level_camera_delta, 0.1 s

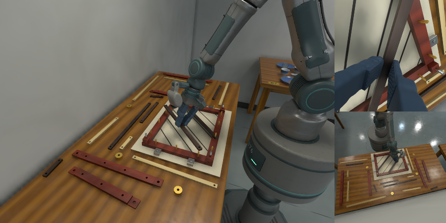R 59 493 642, -31 94 -14, -86 -34 -37, 14. Base. Camera 576, 1 56 83, 100 -2 0

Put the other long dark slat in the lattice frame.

R500502501500500500495 B500500500
